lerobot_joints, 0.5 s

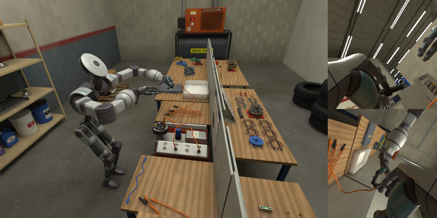R joints 132 40 -102 135 8 -41 12, 631 114 440, 96 25 -15, -26 97 0, 45, tips 21 25 153, 34 91 154, 9 91 154. L joints 109 75 -91 96 27 47 56, 743 313 415, 50 -79 -35, -7 37 -93, 12, tips 21 -40 153, 35 -74 155, 8 -72 154. Torso joints 457. Base. Camera 999 -1333 1148, -18 84 -52, 98 18 -4
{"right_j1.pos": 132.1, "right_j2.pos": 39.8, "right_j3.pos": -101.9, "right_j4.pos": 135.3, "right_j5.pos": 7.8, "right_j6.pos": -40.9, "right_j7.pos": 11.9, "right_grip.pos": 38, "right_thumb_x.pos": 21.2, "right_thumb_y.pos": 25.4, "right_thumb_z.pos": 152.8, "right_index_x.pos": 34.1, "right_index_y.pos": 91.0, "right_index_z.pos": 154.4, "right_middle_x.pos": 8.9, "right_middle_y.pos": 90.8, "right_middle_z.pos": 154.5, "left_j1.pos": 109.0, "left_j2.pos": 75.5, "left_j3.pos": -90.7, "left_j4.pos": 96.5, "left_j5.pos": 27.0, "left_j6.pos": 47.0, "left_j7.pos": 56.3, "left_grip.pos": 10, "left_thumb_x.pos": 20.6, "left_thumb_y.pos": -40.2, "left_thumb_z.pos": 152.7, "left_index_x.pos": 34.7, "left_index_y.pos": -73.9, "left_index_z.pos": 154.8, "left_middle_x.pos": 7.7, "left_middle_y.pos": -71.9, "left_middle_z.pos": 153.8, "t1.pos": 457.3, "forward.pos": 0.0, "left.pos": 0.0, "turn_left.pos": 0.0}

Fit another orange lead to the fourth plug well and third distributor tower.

{"right_j1.pos": 132.1, "right_j2.pos": 39.8, "right_j3.pos": -101.9, "right_j4.pos": 135.3, "right_j5.pos": 7.7, "right_j6.pos": -40.9, "right_j7.pos": 11.9, "right_grip.pos": 38, "right_thumb_x.pos": 21.3, "right_thumb_y.pos": 25.2, "right_thumb_z.pos": 152.8, "right_index_x.pos": 34.1, "right_index_y.pos": 91.1, "right_index_z.pos": 154.3, "right_middle_x.pos": 8.9, "right_middle_y.pos": 90.4, "right_middle_z.pos": 154.4, "left_j1.pos": 103.2, "left_j2.pos": 75.7, "left_j3.pos": -82.4, "left_j4.pos": 101.8, "left_j5.pos": 54.7, "left_j6.pos": 48.1, "left_j7.pos": 34.6, "left_grip.pos": 0, "left_thumb_x.pos": 25.8, "left_thumb_y.pos": -73.9, "left_thumb_z.pos": 138.8, "left_index_x.pos": 30.8, "left_index_y.pos": -55.3, "left_index_z.pos": 147.7, "left_middle_x.pos": 7.3, "left_middle_y.pos": -56.4, "left_middle_z.pos": 146.0, "t1.pos": 457.7, "forward.pos": 0.1, "left.pos": -0.1, "turn_left.pos": 0.0}
